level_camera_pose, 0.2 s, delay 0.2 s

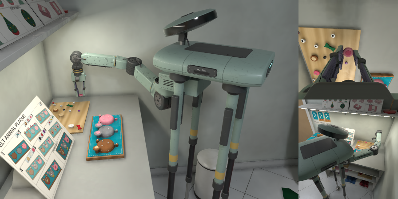R -452 652 1474, -1 100 1, 99 0 15, 28. Base. Camera 752, 0 43 90, 100 -1 0
R387663618499600501599500515028 B500500500

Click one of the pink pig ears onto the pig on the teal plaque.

R401659597500600500599500514019
